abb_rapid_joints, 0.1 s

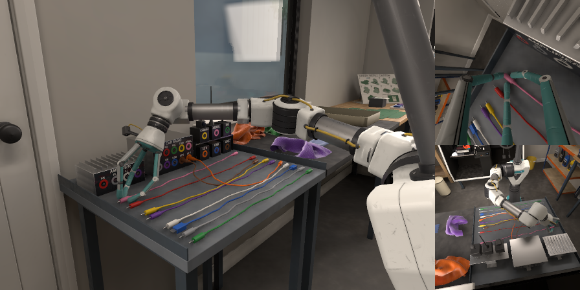R joints 124 15 -102 55 -45 70 -61, 764 136 14, -3 59 -81, 4 -81 -59, 19, tips 0 -17 199, 14 7 199, -14 6 198. Torso joints 101. Base. Camera 87 522 357, 64 -72 -26, -75 -66 0
MoveAbsJ [124.0,15.2,-102.1,54.8,-45.1,69.6,-60.5], vmax, fine, tool0;
g_MoveTo 18.6;
Set_thumb [0.0,-16.6,199.1];
Set_index [13.9,6.5,198.5];
Set_middle [-13.7,6.5,198.5];
Set_torso [100.7];
Set_base [0.0,0.0,0.0];

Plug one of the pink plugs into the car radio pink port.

MoveAbsJ [124.1,15.1,-103.4,54.8,-44.1,69.0,-61.2], vmax, fine, tool0;
g_MoveTo 21.3;
Set_thumb [0.0,-16.2,199.1];
Set_index [15.0,8.8,199.5];
Set_middle [-15.2,8.8,199.6];
Set_base [0.0,-0.1,0.0];
